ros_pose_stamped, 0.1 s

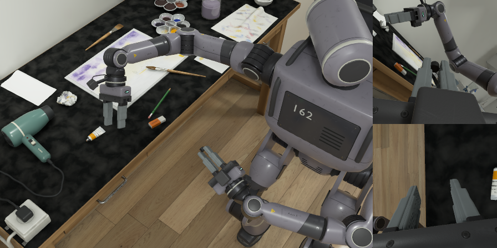R 410 -547 880, 49 32 -81, 14 -95 -29, 46. L 352 -229 919, -19 -95 24, -69 31 65, 14. Camera 1008 199 1945, -52 -40 -75, -61 79 1
right_pose: {position: {x: 0.4103, y: -0.5468, z: 0.8795}, orientation: {x: -0.951, y: -0.029, z: -0.262, w: 0.161}}
right_gripper: {position: 0.0459}
left_pose: {position: {x: 0.3524, y: -0.2293, z: 0.9188}, orientation: {x: 0.536, y: -0.304, z: 0.244, w: 0.749}}
left_gripper: {position: 0.0137}

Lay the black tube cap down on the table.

right_pose: {position: {x: 0.3915, y: -0.4901, z: 0.9033}, orientation: {x: -0.923, y: -0.057, z: -0.256, w: 0.283}}
left_pose: {position: {x: 0.3523, y: -0.2294, z: 0.9185}, orientation: {x: 0.536, y: -0.304, z: 0.244, w: 0.749}}
left_gripper: {position: 0.0102}
